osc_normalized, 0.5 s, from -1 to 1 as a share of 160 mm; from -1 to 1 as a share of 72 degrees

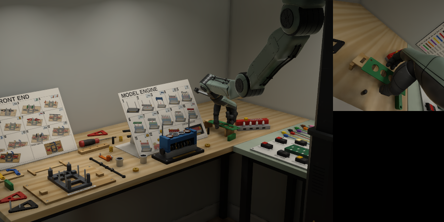R 696 -292 873, 0 -2 -100, -2 -100 2, 70, tips 19 12 149, 31 100 150, 8 101 150, -13 48 77. Base. Camera -926 1419 1648, 74 -61 -29, -64 -77 0

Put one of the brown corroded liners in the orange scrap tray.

[-0.039, 0.008, 0.206, 0.000, 0.000, 0.031, -0.22, 0.000, 0.000, 0.000, 0.000, 0.000, 0.000, 0.000, 0.000, 0.000, 0.000, -0.001, 0.007, 0.000, 0.000, 0.000]
